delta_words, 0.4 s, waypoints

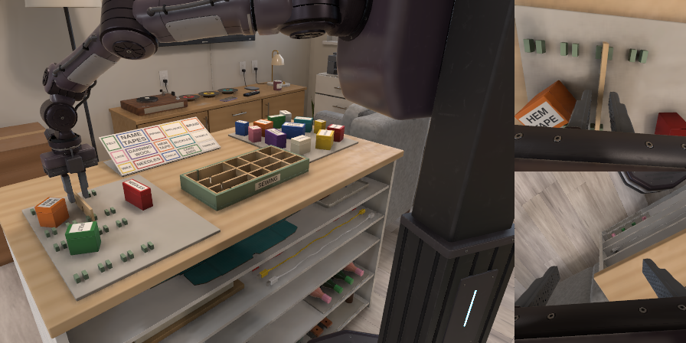R 552 298 1108, 0 100 0, -95 0 -31, 110. L -453 419 785, 0 100 0, 73 0 68, 22. Base. Camera 467, 0 41 91, 100 0 0

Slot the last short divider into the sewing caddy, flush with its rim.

R away 1 L down 22 away 1 tipaway 0 close 21 B500500500
